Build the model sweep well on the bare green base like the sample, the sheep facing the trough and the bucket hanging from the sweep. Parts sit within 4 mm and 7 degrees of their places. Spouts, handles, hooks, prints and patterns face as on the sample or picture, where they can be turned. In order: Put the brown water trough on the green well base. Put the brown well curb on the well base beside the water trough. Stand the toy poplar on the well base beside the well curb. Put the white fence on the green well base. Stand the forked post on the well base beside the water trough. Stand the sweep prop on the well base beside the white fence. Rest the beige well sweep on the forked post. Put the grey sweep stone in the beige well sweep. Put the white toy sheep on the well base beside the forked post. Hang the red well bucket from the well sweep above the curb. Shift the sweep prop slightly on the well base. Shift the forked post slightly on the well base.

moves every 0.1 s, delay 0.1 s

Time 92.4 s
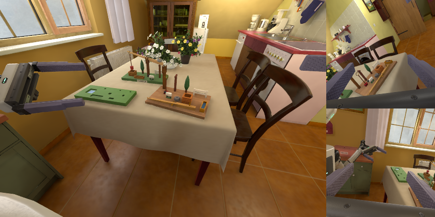C537 R552516289408507538538501592128e613579230 L440540336595507532527540412128e387592266

hold
B504500500
B514500501
B528500503
B542500505
B552500505
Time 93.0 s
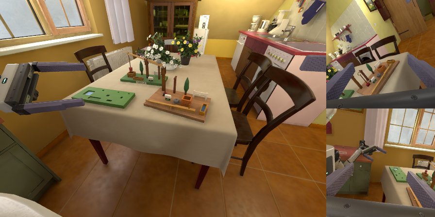C537 R552516289408507538538500592128e613579228 L440540336594507532527540412128e386592265

B557500506
B559501506
B558501506
B553500505
B544500504
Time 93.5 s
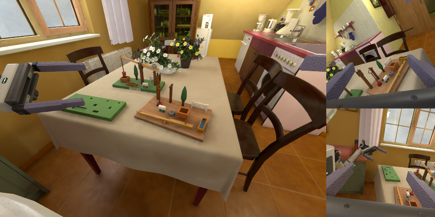C537 R552516289408507538538501592128e612579227 L440540336595507532527540412128e386592264

B533500503
B520500502
hold
hold
hold
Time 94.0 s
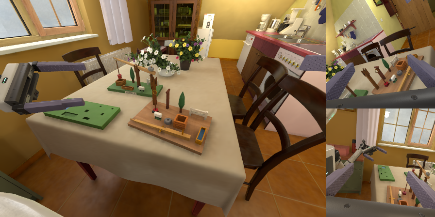C537 R552516289408507538538501593128e613579231 L440540336595507532526540412128e387592266

hold
hold
hold
L508503500499502502474
L517507500498504504500
L527512501497506506500
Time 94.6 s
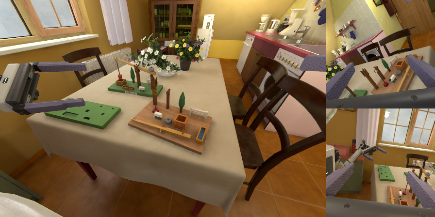C537 R552516289408507538538501592128e613579230 L442540336595508531525540412128e386591267

L536516501495508509500
L543518501494510511500
L546520501494511511500
L547521501494511511500
L546520501495511511500
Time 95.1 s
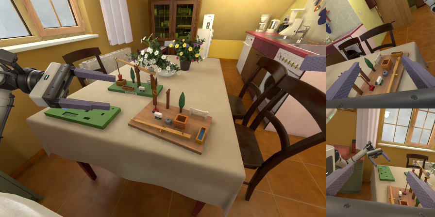C537 R552516289408507538538501592128e613579230 L462549337596527513503534406102e382582275

L539517501495509510500e489453525
L530515502496507508500e494459522
L526513503497506506500e506481523
L527513503497506506500e523504531
L532514502496507507500e536517537
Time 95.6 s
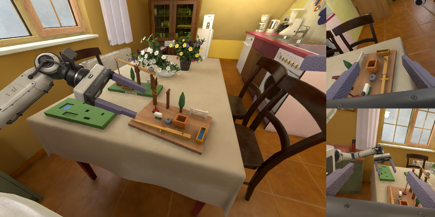C537 R552516289408507538538501592128e613579230 L482559337590543494482524405102e379563289

L535514502496507508500e541514538
L539516502496508509500
L543518502496508509500
L546520502496508508500
L546521503496507507500
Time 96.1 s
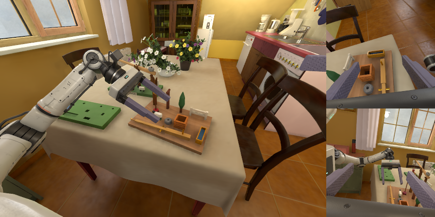C537 R552516289408507538538501592128e613579230 L502568339580555476465512407102e403569309

L544522503497505506500
L542522502498504505500
L537521500498503504500
L530519499499502503500
L520516498500501501500
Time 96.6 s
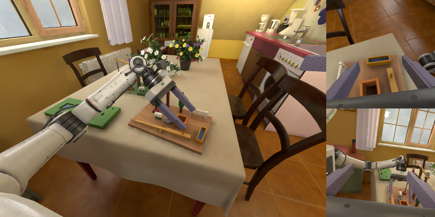C537 R552516289408507538538501592128e613579230 L526580339570562464454501411102e427569319

L512511498
L505506499
hold
hold
hold
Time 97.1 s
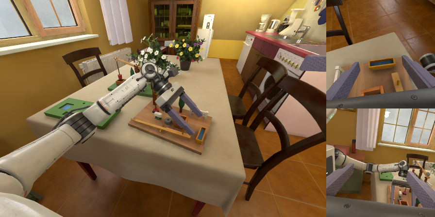C537 R552516289408507538538501592128e613579230 L532585339569563463453500412102e432571319

L504507498
L509513495
L513519493
L514520492
L511517493
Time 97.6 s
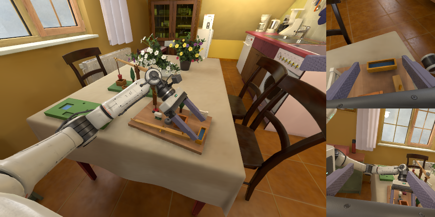C537 R552516289408507538538501592128e613579230 L536591336569563463453500412102e433573318

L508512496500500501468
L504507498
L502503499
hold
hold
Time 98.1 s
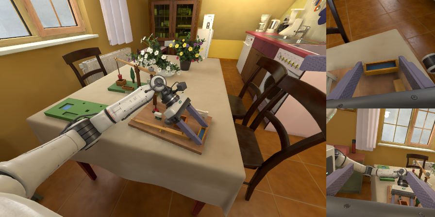C537 R552516289408507538538501592128e613579230 L539596335568563463453500412079e436576317

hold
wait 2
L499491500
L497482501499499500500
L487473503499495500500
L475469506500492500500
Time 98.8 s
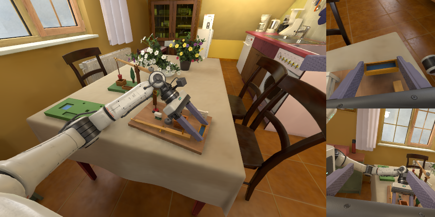C537 R552516289408507538538501592128e613579230 L538590335569563464454499411079e435574318

L464470509500489500500
L457475510499486501500
L452481511498484501500
L449485513498484501500e454495483
L448491513498483501500e453494478
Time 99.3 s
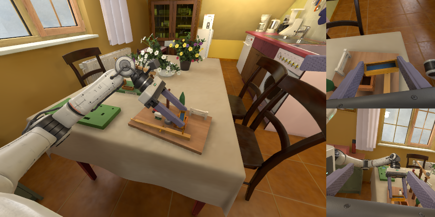C537 R553516289408507538538501592128e613579230 L516577340575564483479498402079e414570315

L448497513499483501500e450489473
L448501514499483501500
L447503514498482501500
L448505514498482501500
L450505513499483502500
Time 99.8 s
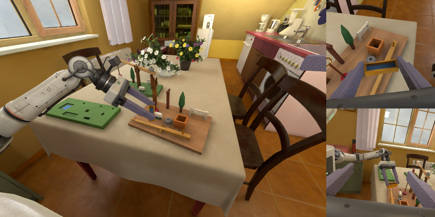C537 R553516289408507538538501592128e613579230 L487576348576565507513495401079e387562298

L459504510499486502500
L469502506499490501500e479425470
L473502507500491501500e491423474
L471501509500490501500e498445478
L462502510499488501500e499461475
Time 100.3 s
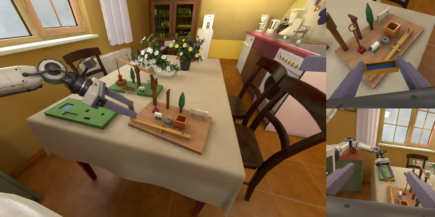C537 R552516289408507538538501592128e613579230 L467578353571567523536494407079e372529280

L451501512499484501500e498467469
L445501512499482502500
L444501512499481502500
L444501512499481502500
L444502512499482502500
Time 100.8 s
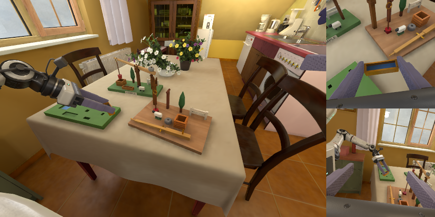C537 R552516289408507538538501592128e613579230 L439578359559568543563494423079e371512265

L444503513499482502500
L444505513499482502500
L444506514499483501500
L445508514499483501500
L446511514499484502500
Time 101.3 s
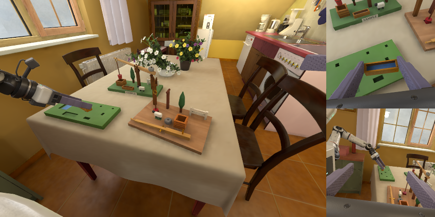C537 R553516289408507538538501592128e613579231 L408580366541570558585494448079e372507257

L447513514499484502500
L455517512499486501500
L465520509499489501500
L478519506500493501500
L489516503
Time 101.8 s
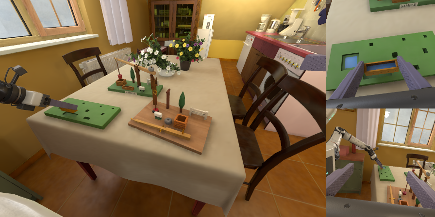C537 R552516289408507538538501592128e613579230 L384589372524572565595495471079e372509260

L496509501500499500500
L499503500
hold
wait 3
L500501500
L500503500
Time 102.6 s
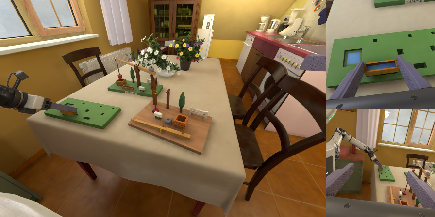C537 R552516289408507538538501592128e613579230 L383592373523572565596495472079e371511261

L501504501
L501504501
L500503501
L498501501
L498501502501500501500
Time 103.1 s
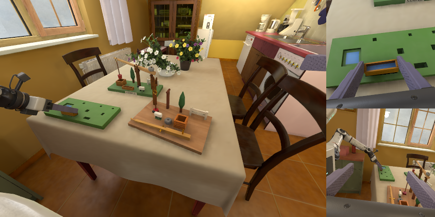C537 R552516289408507538538501592128e613579230 L383594373523572565596495472079e371512262

L500502500504500501500
L500503499506500500500
L500504499507500500500
L500503499507500501500
L501503499505500500500
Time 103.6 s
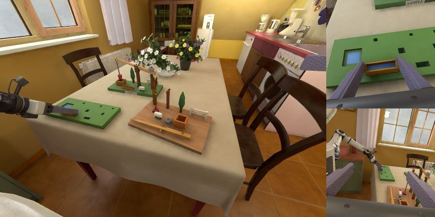C537 R552516289408507538538501592128e613579230 L382595373522568570596497472079e369515259

L501502499502500500500
hold
L500501500
hold
L500501500500500500516
hold
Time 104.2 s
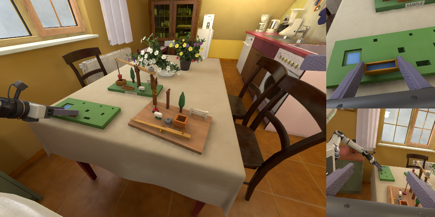C537 R552516289408507538538501592128e613579231 L383596373522564574596500472079e368517257

hold
hold
hold
hold
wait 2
L500491499
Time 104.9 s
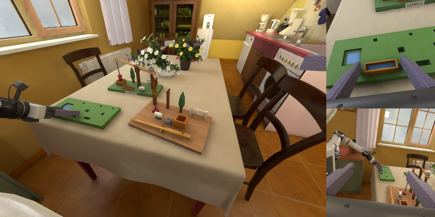C537 R552516289408507538538501592128e613579230 L383596373522564574596500472095e368517257

L502482497
L513476493
L527474491500501500500
L539477490
L547482489500501500481
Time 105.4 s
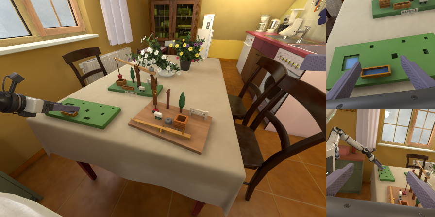C537 R552516289408507538538501592128e613579230 L388586370522564574596500472095e371508254

L551487489500502499500
L552489490
L553492491500502500500
L554495490500503500500
L554497490501503499500
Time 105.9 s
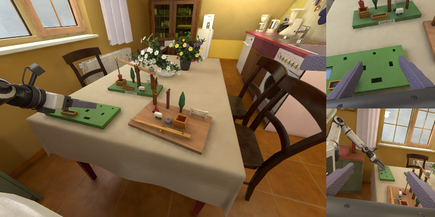C537 R552516289408507538538501592128e613579231 L416579365523564574595500470076e386488259

L553498491501503499500
L554499490500504499500e528484520
L554499489e524489518
L553499489500502500500e517495518
L553499489500502500500e512500519
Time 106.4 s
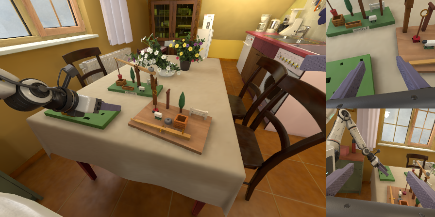C537 R552516289408507538538501592128e613579230 L446578359527563573594500465076e403477270

L552499489500502499500e511503522
L552499488500502499500e512505525
L553499488500502499500e513508529
L553499489e515512532
L553499489500502499500e516516535
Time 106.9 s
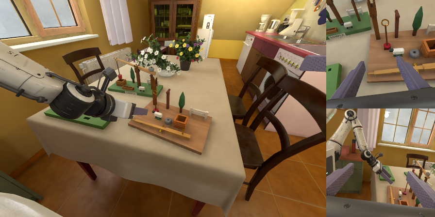C537 R552516289408507538538501592128e613579230 L475578353529564572593501463076e412478284

L554499489e518521539
L554500490501502499500e520528543
L552502491e520537545
L547503494500502499500e518543542
L539504497e515545537
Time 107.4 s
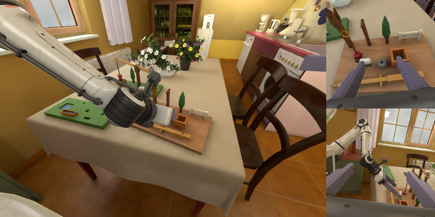C537 R552516289408507538538501592128e613579230 L501578347530563572592501461076e424491305

L526506500e509539527
L515507503e505528516
L507504502e501514507
hold
hold
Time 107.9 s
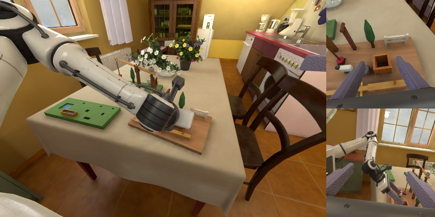C537 R553516289408507538538501592128e613579230 L516581347531563571592501460076e430507318

hold
hold
hold
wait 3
L503506504e501507504
L505513509e504514507
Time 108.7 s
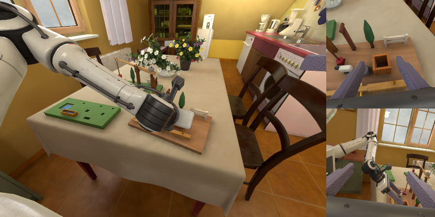C537 R552516289408507538538501592128e613579231 L516582347531563571591500460076e429508318

L506519514e504520509
L505519515e502519508
L503512510500501499500e500509503
Le499501500
hold
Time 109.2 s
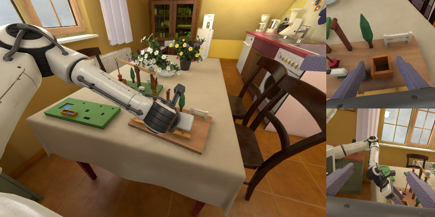C537 R552516289408507538538501592128e613579230 L519590353532563571591500459076e431515321

hold
hold
L501502501499500501500
L501504502497501502500
L502505503496502502500
L502505504496502502468
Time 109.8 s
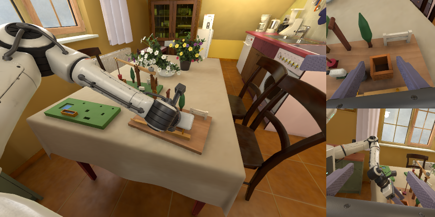C537 R552516289408507538538501592128e613579230 L519591354532566569591500458076e431515321

L502505503496502502500
L501503502
hold
L500500500499500500500
hold
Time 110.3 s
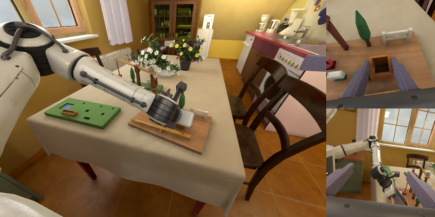C537 R552516289408507538538501592128e613579230 L520592355532569565590500456051e430515321

hold
L500501500500500500490
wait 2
L499493500
L497483501500501499500e490495496
L489473504503502497500
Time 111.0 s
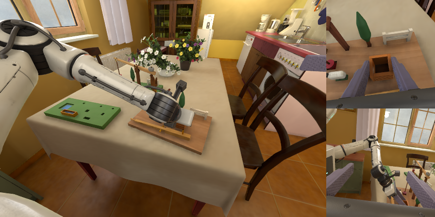C537 R552516289408507538538501592128e613579230 L519590355532569564590500456051e430514321

L477469506505503495500e461487484
L467469509507505492500e446486475
L461471510507506491500e434500470
L457476512508506490500
L456481514508505489500
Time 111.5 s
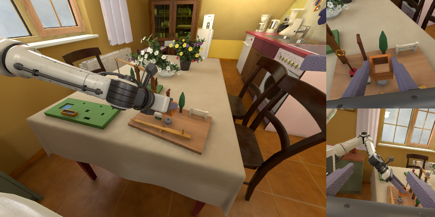C537 R553516289408507538538501592128e613579230 L503574359546557568585494448051e405510310

L456488517508505488500
L456495521508504487500
L457503526507502487500
L460509528506501487500
L468512525504501489500
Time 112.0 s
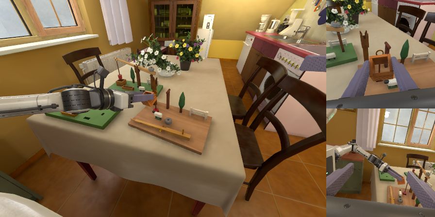C537 R553516289408507538538501592128e613579230 L480571370562534571578482440051e375537287

L475512521503500492500
L478511519502499493500
L474512522501499493500
L466514527500500493500
L461511529499500496500
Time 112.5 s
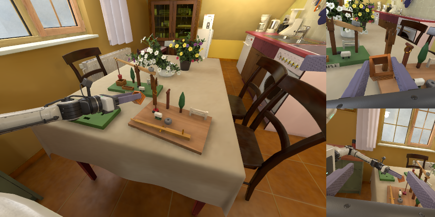C537 R552516289408507538538501592128e613579230 L465578383567520572574473438051e371548280

L458506529497499499500e501494504
L457501529495499502500e502483509
L456497528494499505500
L456493526493499507500
L456492524491498508500
